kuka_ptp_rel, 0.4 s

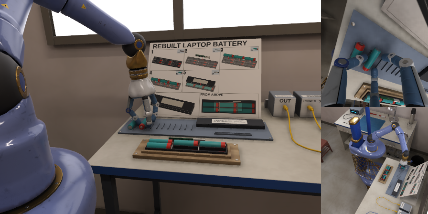R joints -32 52 -54 102 48 51 46, 530 -71 19, 1 -8 -100, 4 -100 8, 38, tips 0 -27 147, 23 14 147, -23 13 147. Torso joints 477. Base. Camera -195 -334 315, 91 27 -31, 26 -96 -5

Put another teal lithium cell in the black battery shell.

PTP_REL {A1 0.05, A2 0.09, A3 0.06, A4 -0.11, A5 0.03, A6 0.01, A7 0.04}
GRIP(27.2)
SET_thumb({thumb_x 0.0, thumb_y 6.3, thumb_z 0.2})
SET_index({index_x -4.9, index_y -3.0, index_z 0.0})
SET_middle({middle_x 4.9, middle_y -3.2, middle_z 0.0})
